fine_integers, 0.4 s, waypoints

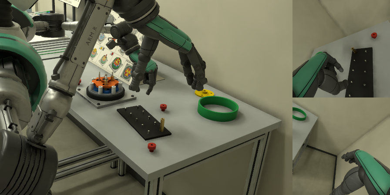R 343 -415 1213, 0 0 -100, 100 0 0, 96, tips 15 -12 123, 21 106 124, 4 106 125, -13 107 122, -28 104 102. L 495 116 959, 0 0 -100, -71 70 0, 13, tips 15 -27 124, 15 -66 126, 6 -43 74, -10 -40 66, -22 -40 59. Base. Camera 88 -1000 1469, 32 85 -41, 94 -32 7
34263,-41505,121346,-22207,-22221,6,9600,1494,-1202,12307,2112,10563,12425,394,10632,12533,-1255,10667,12163,-2815,10435,10224,49540,11599,95863,12145,-28921,35,1272,1518,-2692,12396,1508,-6628,12553,629,-4299,7361,-992,-4014,6575,-2181,-3957,5909,0,0,0

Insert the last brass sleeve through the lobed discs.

34248,-41514,121337,-22202,-22221,-4,9600,1492,-1200,12307,2113,10562,12425,393,10631,12533,-1256,10666,12164,-2816,10434,10224,52757,-813,93622,13843,-28135,-8,1237,1516,-2669,12398,1493,-6565,12549,592,-4362,7302,-993,-4015,6581,-2163,-3958,5918,3,-17,1
